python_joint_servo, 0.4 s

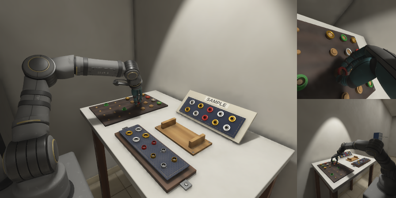R joints -78 44 -84 97 78 61 -64, 512 208 26, 0 0 -100, 77 64 0, 19, tips 13 23 104, 18 54 105, 3 55 105. Torso joints 381. Base. Camera 106 -458 359, 54 75 -38, 81 -58 0
arm.servo_j([-1.364, 0.773, -1.470, 1.693, 1.359, 1.063, -1.114])
arm.gripper.move(0.019)
arm.move_thumb(0.013, 0.023, 0.104)
arm.move_index(0.018, 0.054, 0.105)
arm.move_middle(0.003, 0.055, 0.105)
torso.move(0.381)
base.move(0.000, 0.000, 0.000)

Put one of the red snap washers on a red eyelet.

arm.servo_j([-1.496, 0.648, -1.693, 1.858, 1.262, 1.135, -1.227])
arm.gripper.move(0.004)
arm.move_thumb(0.013, 0.031, 0.102)
arm.move_index(0.018, 0.048, 0.103)
arm.move_middle(0.003, 0.052, 0.104)
